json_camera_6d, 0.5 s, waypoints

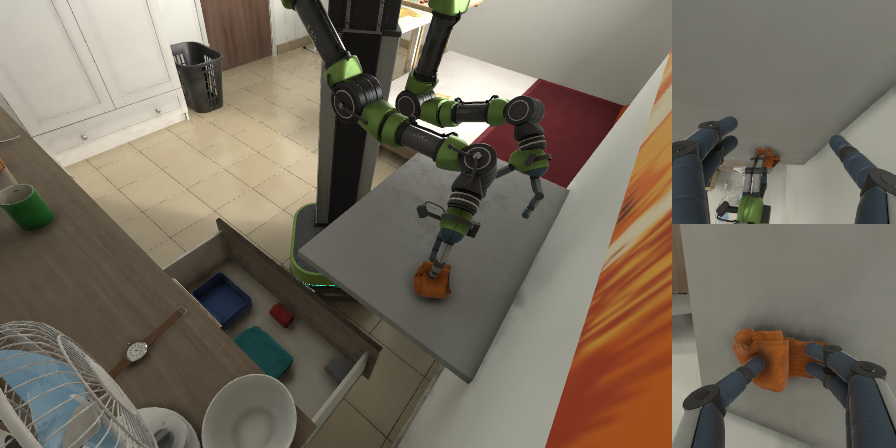R 230 93 753, -17 82 55, 40 -45 80, 43, tips 0 -30 147, 12 31 147, -12 31 147. L 446 -57 870, -41 88 25, 78 48 -40, 100, tips 0 59 145, 12 -58 146, -12 -58 147. Base. Camera 1487, 7 -68 -73
{"right": {"position": [0.230, 0.093, 0.753], "rotation": [-0.901, -0.357, 0.247, 0.398, -0.452, 0.798], "gripper": 0.043, "thumb": [0.000, -0.030, 0.147], "index": [0.012, 0.031, 0.147], "middle": [-0.012, 0.031, 0.147]}, "left": {"position": [0.446, -0.057, 0.870], "rotation": [0.469, -0.033, 0.883, 0.782, 0.480, -0.397], "gripper": 0.100, "thumb": [0.000, 0.059, 0.145], "index": [0.012, -0.058, 0.146], "middle": [-0.012, -0.058, 0.147]}, "base": [0.000, 0.000, 0.000]}

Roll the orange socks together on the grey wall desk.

{"right": {"position": [0.243, 0.073, 0.766], "rotation": [-0.901, -0.356, 0.249, 0.422, -0.579, 0.697], "gripper": 0.060, "thumb": [0.000, -0.039, 0.146], "index": [0.012, 0.038, 0.146], "middle": [-0.012, 0.038, 0.147]}, "left": {"position": [0.446, -0.057, 0.870], "rotation": [0.469, -0.033, 0.883, 0.782, 0.480, -0.397], "gripper": 0.100, "thumb": [0.000, 0.059, 0.145], "index": [0.012, -0.058, 0.146], "middle": [-0.012, -0.058, 0.146]}, "base": [0.000, 0.000, 0.000]}
